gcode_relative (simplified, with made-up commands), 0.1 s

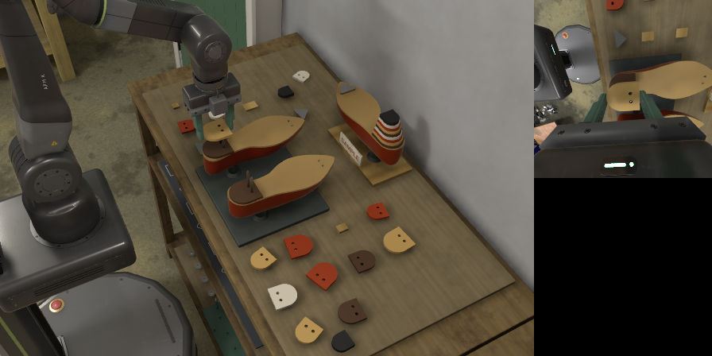R 411 -45 1034, 0 0 -100, 100 0 0, 57. Base. Camera 106 -909 1919, 29 59 -76, 90 -44 0

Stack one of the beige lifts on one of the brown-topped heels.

G91 G1 X0.1 Y0.3 Z-0.9 A0.0 B0.0 C0.0 S47.4
